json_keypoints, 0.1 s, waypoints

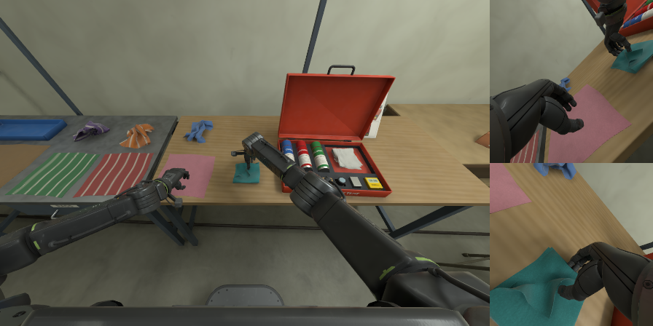R 650 -12 30, -19 -2 -98, 98 9 -19, 36, tips 12 15 104, 18 64 105, 3 63 105, -11 64 102, -23 66 92. L 498 238 102, 34 -6 -94, -93 16 -34, 24, tips 13 -21 105, 18 -58 105, 3 -57 105, -10 -58 102, -23 -60 92. Base. Head 0 49. Camera 132 2 636, 66 0 -75, 0 -100 0
{"right": {"points": [673.0, -10.4, 147.9, 622.4, -14.8, 35.6, 676.9, -9.8, 24.8], "thumb": [12.5, 15.1, 104.3], "index": [17.6, 63.6, 105.0], "middle": [3.5, 63.5, 105.2], "ring": [-10.9, 64.0, 102.3], "little": [-22.9, 65.5, 91.5]}, "left": {"points": [457.5, 245.1, 214.6, 477.3, 241.8, 94.3, 518.2, 234.5, 109.3], "thumb": [13.0, -20.6, 104.9], "index": [17.8, -57.7, 105.1], "middle": [3.3, -57.3, 105.1], "ring": [-10.4, -58.3, 102.4], "little": [-23.1, -59.9, 92.1]}, "base": [0.0, 0.0, 0.000], "head": [0.002, 0.851]}

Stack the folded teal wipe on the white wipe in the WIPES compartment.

{"right": {"points": [669.0, -11.2, 152.6, 626.3, -14.9, 37.0, 682.2, -9.7, 30.0], "thumb": [12.4, 14.8, 104.9], "index": [17.6, 64.1, 105.1], "middle": [3.6, 63.4, 105.3], "ring": [-11.0, 64.2, 102.3], "little": [-23.5, 65.8, 91.4]}, "left": {"points": [458.2, 244.9, 215.0, 477.3, 241.4, 94.6, 517.9, 234.4, 109.2], "thumb": [12.8, -19.9, 104.6], "index": [17.4, -57.2, 105.8], "middle": [3.4, -57.5, 105.3], "ring": [-10.4, -58.4, 102.4], "little": [-23.1, -60.0, 92.2]}, "base": [0.4, -0.3, 0.000], "head": [0.004, 0.850]}
